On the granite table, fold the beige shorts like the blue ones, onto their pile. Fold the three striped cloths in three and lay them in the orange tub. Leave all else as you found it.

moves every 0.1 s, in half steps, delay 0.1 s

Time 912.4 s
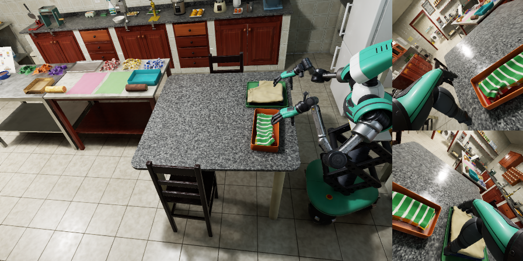C543 R621766629487599505408486537096t515488623i521605624m504606625r487607622l472603603e696775664 L598767536486599503596514476096t515512623i521394624m504393626r487393622l473398604e650778469

hold
L502500501
hold
hold
hold
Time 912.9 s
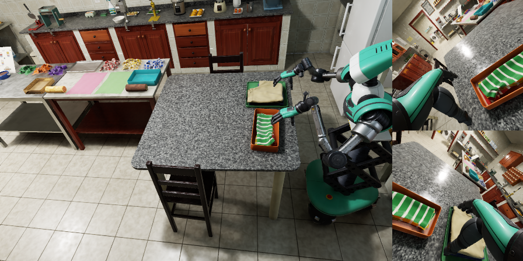C543 R621766629487599505408486537096t515488623i521606624m504606625r487607622l472604602e696775665 L598767536486599503596514476096t515513623i521394624m504393626r487393622l472396602e650778469

hold
hold
hold
hold
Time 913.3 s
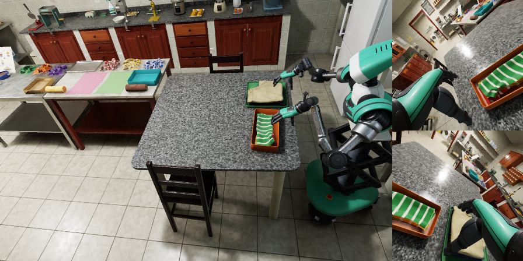C543 R621766629487599505408486537096t515488623i521606624m504606625r487607622l472604602e696775665 L598767536486599503596514476096t515513623i521394624m504393626r487393622l472396602e650779469

hold
hold
hold
hold
hold
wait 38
done
